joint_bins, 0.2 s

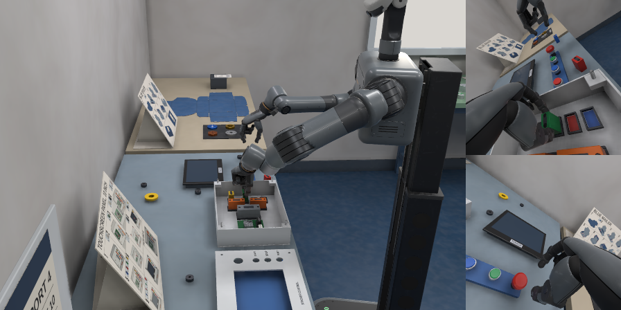R joints -5 49 -13 118 27 -62 32, 519 -331 142, 1 0 -100, 100 0 1, 21, tips 17 20 124, 26 72 125, 6 44 75, -13 40 67. L joints 62 41 -99 98 32 -25 46, 505 -29 52, 1 -1 -100, -53 85 -2, 13, tips 17 -26 123, 25 -66 125, 6 -45 63, -14 -42 56. Torso joints 760. Base. Camera 309 1587 928, 13 -90 -41, -99 -15 1

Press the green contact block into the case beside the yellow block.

128 128 128 128 128 128 128 55 128 128 128 128 128 128 128 128 128 128 128 128 126 127 128 126 126 129 128 0 130 116 122 127 140 121 128 128 128 128 128 128 128 128 128 128
